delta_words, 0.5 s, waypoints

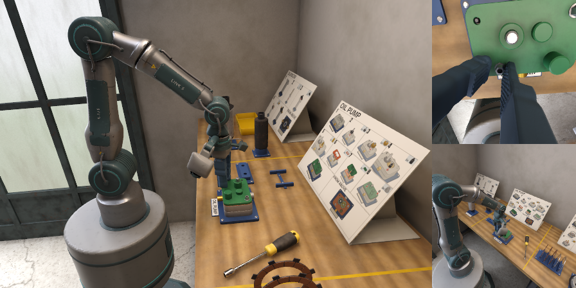R -12 495 763, 1 100 -1, -32 0 -95, 19. Base. Camera 569, -3 42 91, 100 7 0

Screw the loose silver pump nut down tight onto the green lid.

R right 18 up 1 near 7 tipaway 1 B500500500
